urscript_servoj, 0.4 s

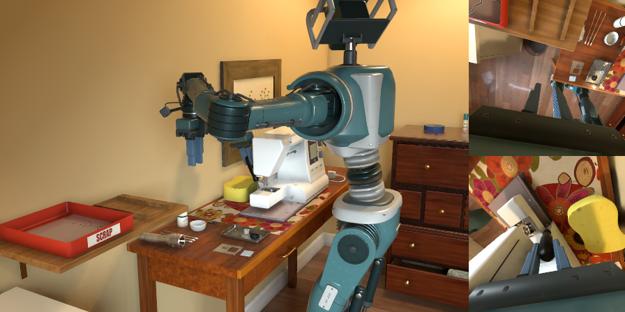R joints 80 36 -91 63 -94 99 137, 518 -301 946, -29 -15 -94, 91 -33 -23, 25. L joints 91 77 -79 123 97 -99 46, 359 328 1095, 1 0 -100, 1 -100 0, 24. Torso joints 470. Base. Camera -365 1397 1382, 48 -85 -21, -87 -49 -2
servoj([1.3915, 0.6200, -1.5915, 1.1063, -1.6353, 1.7272, 2.3873]) # right
rq_move(196) # right
servoj([1.5847, 1.3476, -1.3776, 2.1390, 1.6848, -1.7356, 0.8080]) # left
rq_move(199) # left
set_torso([0.470])
set_base([0.000, 0.000, 0.0000])

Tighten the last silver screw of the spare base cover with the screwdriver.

servoj([1.3966, 0.6298, -1.5999, 1.1348, -1.6382, 1.7202, 1.5129]) # right
rq_move(254) # right
rq_move(198) # left
